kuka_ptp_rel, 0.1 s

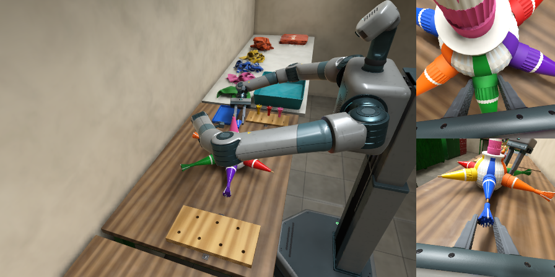R joints 57 50 -75 63 -40 79 -106, 605 -290 69, -15 87 -47, 99 17 0, 37. L joints 81 23 -98 79 -81 75 -86, 631 73 67, -19 -16 -97, -64 77 0, 55. Torso joints 752. Base. Camera 285 1012 930, 31 -75 -59, -94 -34 -5

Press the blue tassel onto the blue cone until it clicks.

R: PTP_REL {A1 -0.06, A2 -0.03, A3 0.00, A4 0.75, A5 -0.12, A6 -0.63, A7 0.45}
R: GRIP(33.0)
L: GRIP(49.3)
